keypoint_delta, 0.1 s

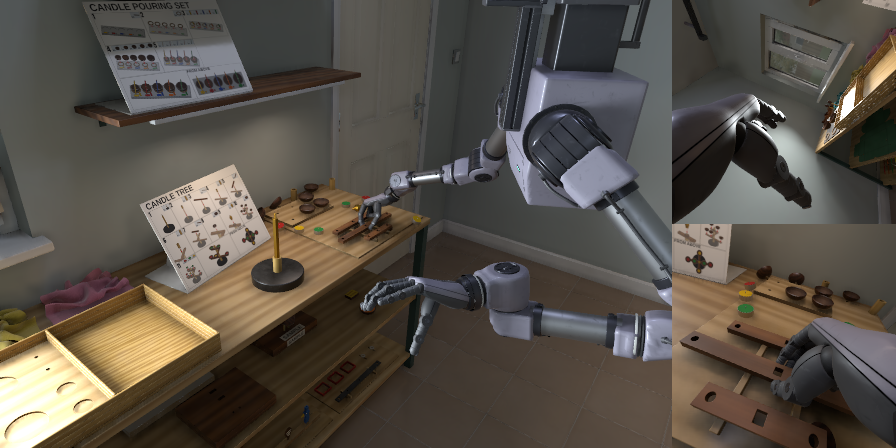R 127 817 1659, -25 92 -31, -77 1 63, 20, tips 15 29 124, 22 64 125, 5 64 125, -11 40 62, -27 38 56. L 105 542 694, -67 61 -43, 74 62 -26, 96, tips 15 12 123, 26 -105 124, 5 -106 125, -16 -106 122, -40 -102 103. Base. Camera 851, 1 44 90, 100 -1 0

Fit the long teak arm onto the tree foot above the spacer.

R499481497489499510512499492t504530488i499484494m500486493r500500497l500500499 L500500500i500500500m500500500 B500500500
